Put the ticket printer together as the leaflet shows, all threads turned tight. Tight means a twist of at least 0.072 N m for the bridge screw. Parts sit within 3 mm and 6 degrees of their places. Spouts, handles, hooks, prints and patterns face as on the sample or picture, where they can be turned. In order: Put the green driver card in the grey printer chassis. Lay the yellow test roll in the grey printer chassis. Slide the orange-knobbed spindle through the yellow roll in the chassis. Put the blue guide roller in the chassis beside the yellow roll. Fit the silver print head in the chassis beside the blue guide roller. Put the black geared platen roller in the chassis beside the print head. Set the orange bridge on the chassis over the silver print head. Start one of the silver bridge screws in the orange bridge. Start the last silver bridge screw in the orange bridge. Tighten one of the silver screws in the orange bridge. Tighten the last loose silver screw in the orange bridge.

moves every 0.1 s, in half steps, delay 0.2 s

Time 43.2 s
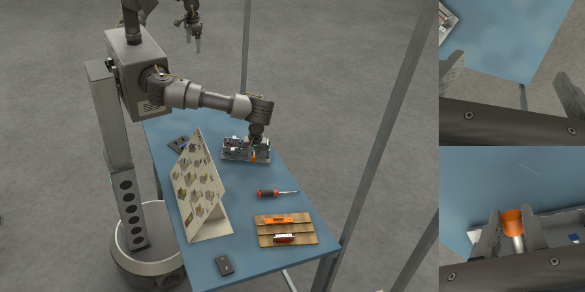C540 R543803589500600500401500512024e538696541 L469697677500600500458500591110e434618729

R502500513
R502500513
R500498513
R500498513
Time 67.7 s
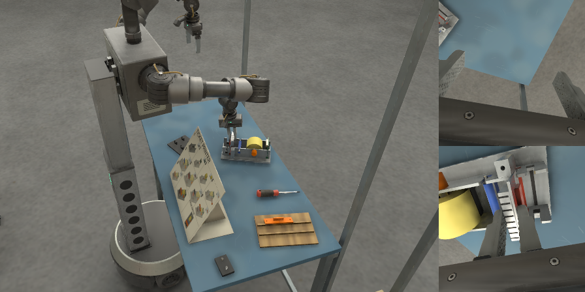C540 R518789615515599498402515511016e538691573 L469697677500600500458500591110e434618729

hold
hold
R500502500501500502500
R499506498499502503500
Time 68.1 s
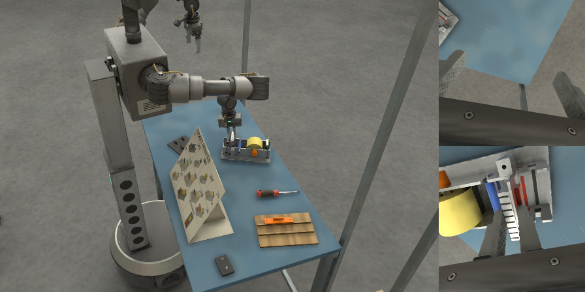C540 R518789615516599498402516511016e538691573 L469697676500600500458500591110e434618729

R499510498
R499512498499502503500
R500512500
R500512500
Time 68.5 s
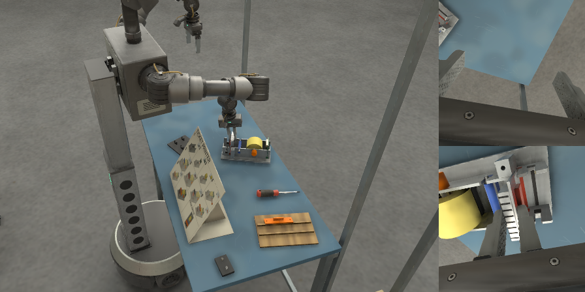C540 R518790615514599498402515512016e538692573 L469697677500600500458500591110e434618729

R500512500
R500514500
R502514499
R500514500
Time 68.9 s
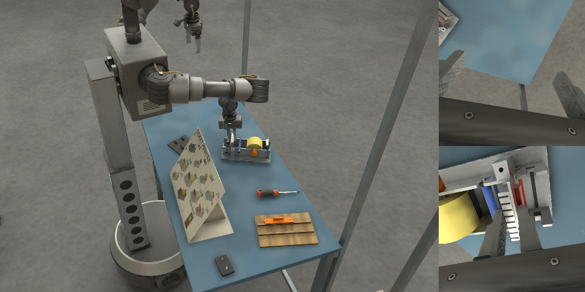C540 R518793615513599498402514512016e538694573 L469697677500600500458500591110e434618729

R502514499
R502514499
R502512499
R500512500
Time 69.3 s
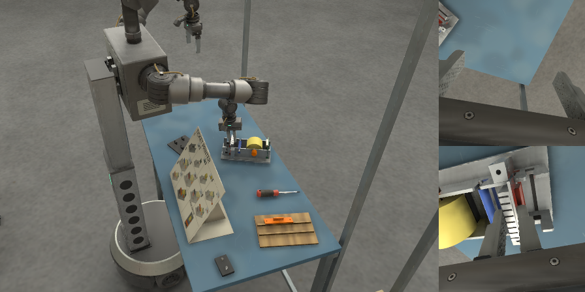C540 R518796615513599498402513512016e537697573 L469697677500600500458500591110e434618729

R500512500
R500512500
R502512499
R502512499
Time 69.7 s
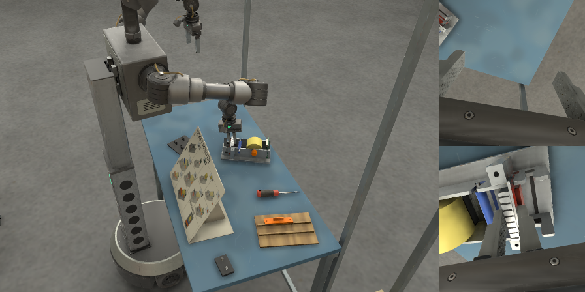C540 R518798615514599498402514512016e537698573 L469697677500600500458500591110e434618729

R502512499
R501512502
R500500500500500500500
hold
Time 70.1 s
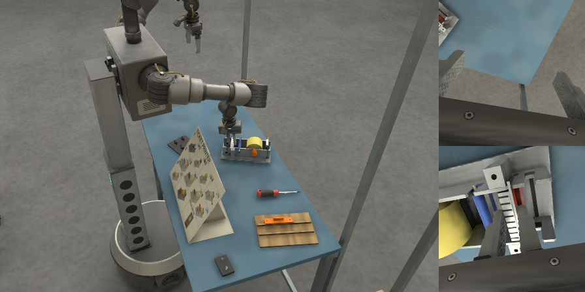C540 R518800615513599498402514512016e537700573 L469697677500600500458500591110e434618729

hold
hold
hold
hold
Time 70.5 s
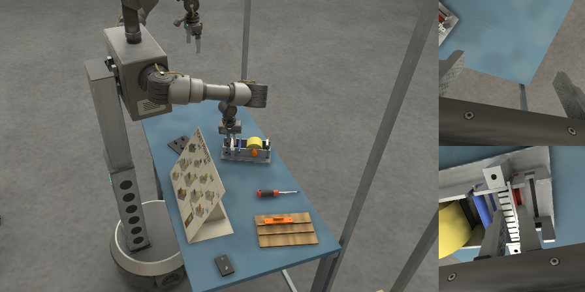C540 R518800615513599498402513511016e537700573 L469697677500600500458500591110e434618729

R500500500500500500510
R501500502500500500507
hold
hold
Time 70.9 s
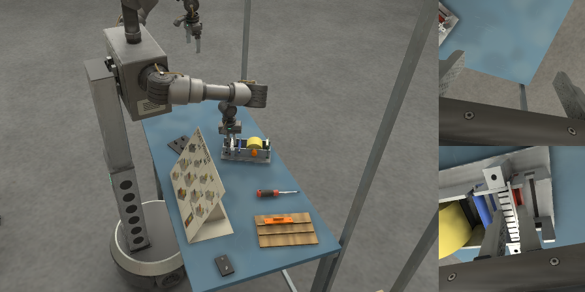C540 R518800615513599498402514512017e537700573 L469697677500600500458500591110e434618729

hold
R497484499
R497460499
R487444500498488501500
R473442500496470502500e504446518
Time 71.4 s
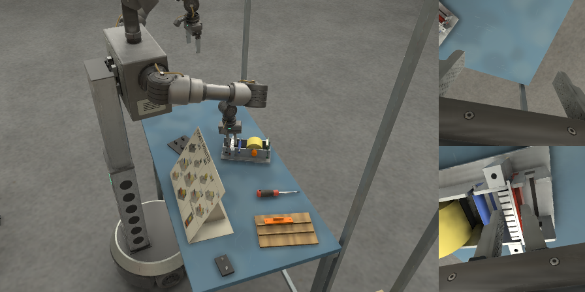C540 R518798615513599498402514512023e537698573 L469697677500600500458500591110e434618729

R458454501493444504500e499436538
R449468501488420504540
R446484500487406504540
R451494500487400506540
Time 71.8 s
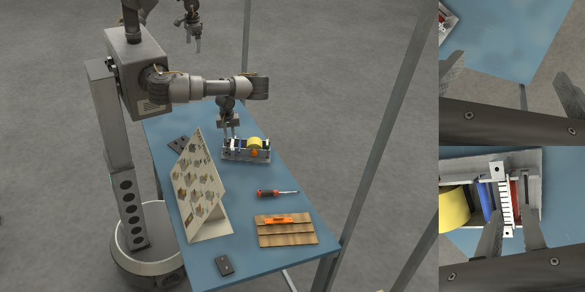C540 R512788615513599498402512487023e537687578 L469697676500600500458500591110e434618729

R457498499489400505540
R460502500489398505540e493494530
R460502500489398505540
R460502500489398505533
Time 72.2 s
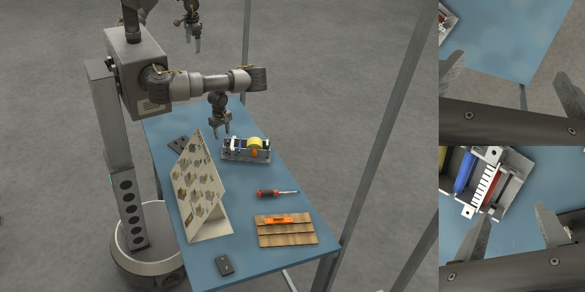C540 R503787615511599498430506429070e535687584 L469697677500600500458500591110e434618729

R461502502492398506500
R462504501492398506500
R464504500494398505500
R463504498494398505500e487504527
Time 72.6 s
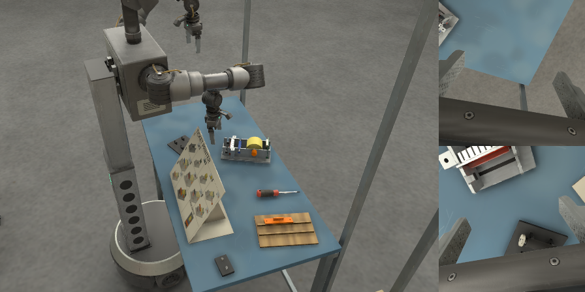C540 R496787616508600498490499400110e534687589 L469697677500600500458500591110e434618729

R462504499494398505500e486502530
R462504501494398505500
R461504502496398504500
R462504499496398504500
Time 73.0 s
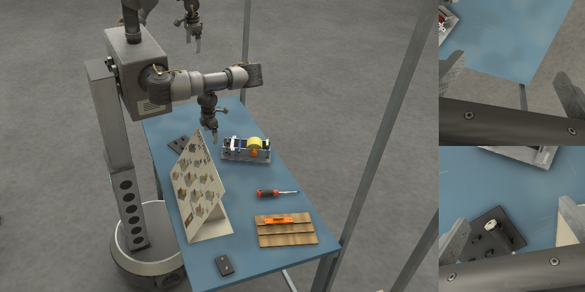C540 R489788615506600499555496417110e531688594 L469697676500600500458500591110e434618729

R462504499497398504500
R462504499497398504500
R458504501497396504500e481510534
R458506501497398504500e479510535
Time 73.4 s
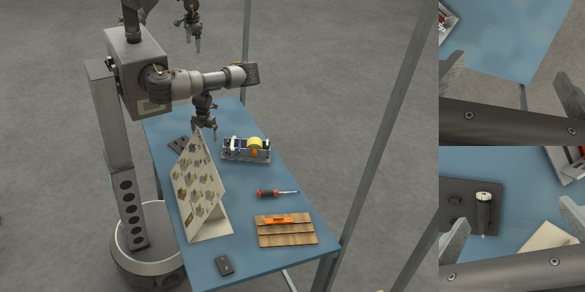C540 R481789616504600499595496469110e529691599 L469697677500600500458500591110e434618729

R453510501497400504500
R448514499498402505500
R448516499500418504500
R454518498499438503500
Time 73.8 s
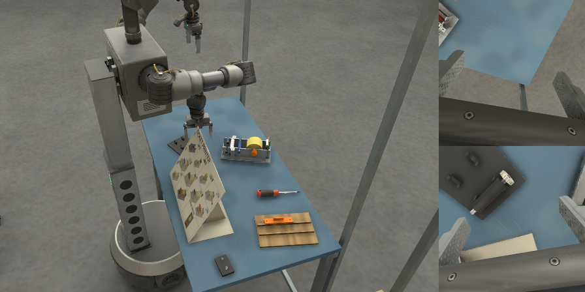C540 R473791616502600500594498535110e524694606 L469697677500600500458500591110e434618729

R469514500500464500500
R485508501500484500500
hold
hold
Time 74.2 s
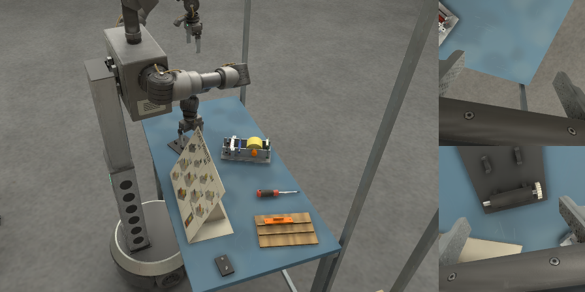C540 R465794616501600500574500567110e520699611 L469697677500600500458500591110e434618729

hold
hold
R502526499
R504552498501502502500
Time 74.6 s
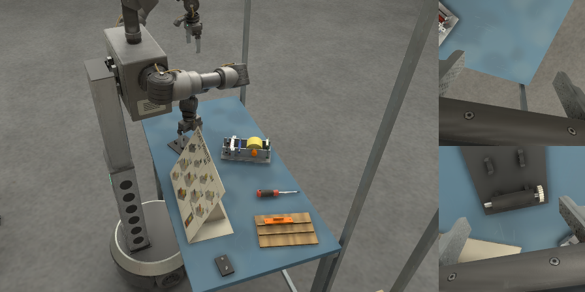C540 R465794616501600500574500567110e520699611 L469697677500600500458500591110e434618729

R505566497
R505560497e501546475
R502550499e496538484
R500540500e496540479
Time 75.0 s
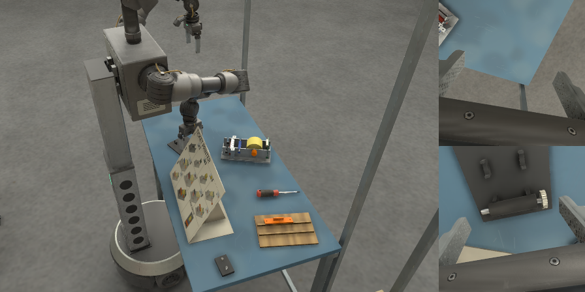C540 R466803616500600500574500567110e521708606 L469697677500600500458500591110e434618729

R500524500e496534479
R500510500
hold
R500500500500502500500
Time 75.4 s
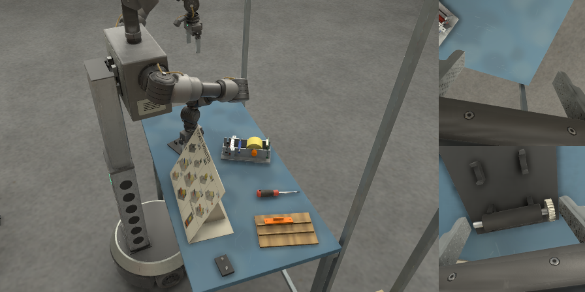C540 R466810615500600500574500567110e521714603 L469697677500600500458500591110e434618729

hold
R500498500500500500471
hold
hold
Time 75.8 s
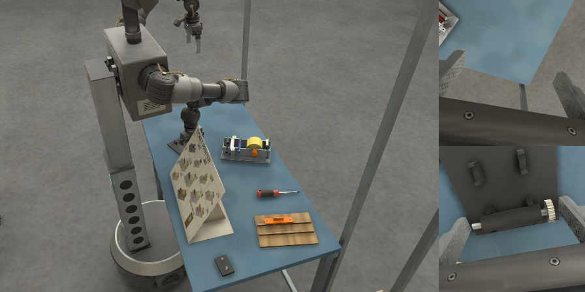C540 R466810615500600500575500566110e520714603 L469697677500600500458500591110e434618729

hold
hold
hold
hold
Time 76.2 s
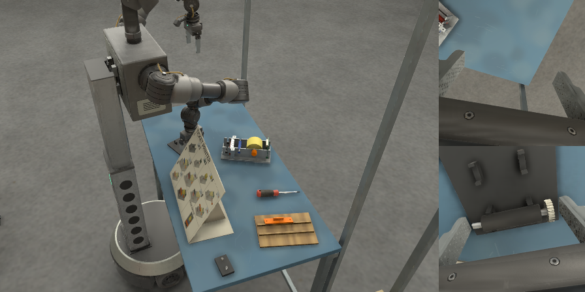C540 R466809615500600500575500567101e521714602 L469697677500600500458500591110e434618729

hold
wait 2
R500478500
R502454499500504500500
R513434500500512500500
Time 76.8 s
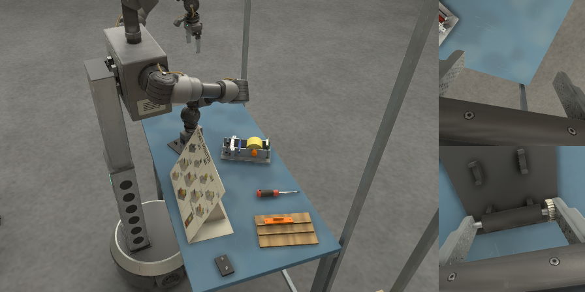C540 R466809615500600500575500567093e521713603 L469697677500600500458500591110e434618729

R525430501500526500500
R541434502500546500500
R552446501500566500500
R558460500498584501500
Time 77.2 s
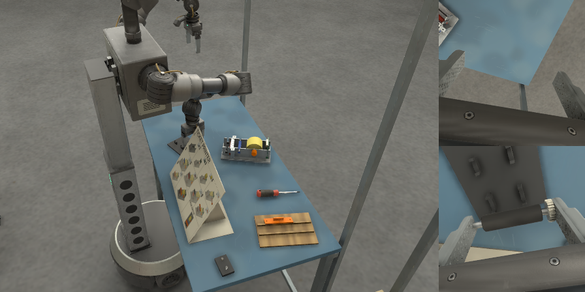C540 R470796616500600500584500554093e525702603 L469697677500600500458500591110e434618729

R558470500498594501500e532454453
R558478500500600500500
R556482501499600498500
R554486500499600498500
